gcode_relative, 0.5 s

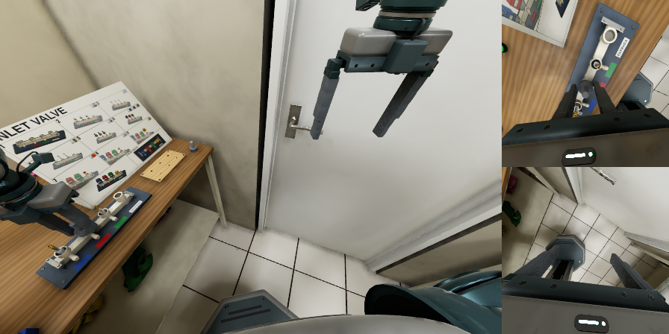R 391 -267 315, 0 0 -100, -12 -99 0, 128. L 416 420 55, 0 0 -100, 2 -100 0, 42. Base. Camera 133 -13 514, 69 -12 -72, -18 -98 0

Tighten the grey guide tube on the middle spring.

T2 G91 G1 X0.0 Y0.5 Z0.1 A0.1 B0.0 C49.8 S42.3
